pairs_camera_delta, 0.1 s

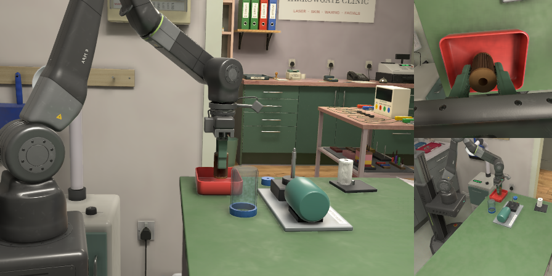R 36 61 1199, -3 98 19, 8 19 -98, 35. Camera 352, 3 -98 -19

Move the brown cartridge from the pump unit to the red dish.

position x=+0 y=+18 z=+3 rotation rx=+0.0 ry=+0.0 rz=-0.1 grip=-4
